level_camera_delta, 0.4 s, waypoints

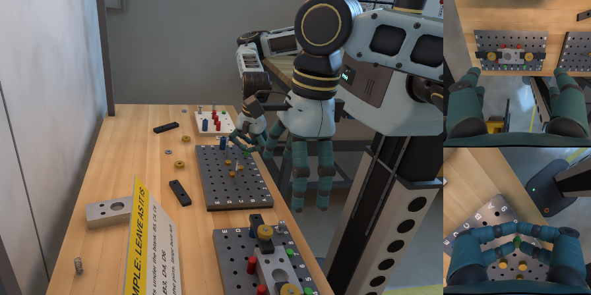R 125 476 828, 6 99 13, 90 0 -44, 0, tips 19 -7 107, 19 6 107, -19 11 110, -19 -11 109. L 133 266 397, 0 100 0, -18 0 98, 112, tips 19 66 131, 19 -66 131, -19 -66 131, -19 66 131. Base. Camera 516, 4 50 87, 100 -9 0

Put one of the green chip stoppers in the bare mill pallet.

R498506498500500500501t500500501i500501501m500497498r500503498 L500500500500500500500 B500500500
